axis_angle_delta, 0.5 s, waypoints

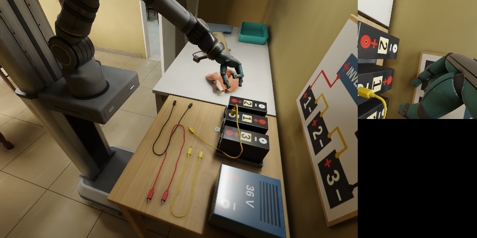R 599 119 212, 40 -58 -71, 83 56 1, 19, tips 13 17 104, 13 62 106, 5 37 62. Base. Camera 571 -425 545, -21 67 -71, 95 32 2

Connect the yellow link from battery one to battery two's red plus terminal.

position: 0.7 0.0 0.2; rotation: 0.81 -0.20 0.55 1.7; gripper: 2.0; thumb: 0.0 -0.1 0.0; index: 0.0 0.0 0.0; middle: 0.0 0.0 0.0
base: 0.0 0.0 0.0
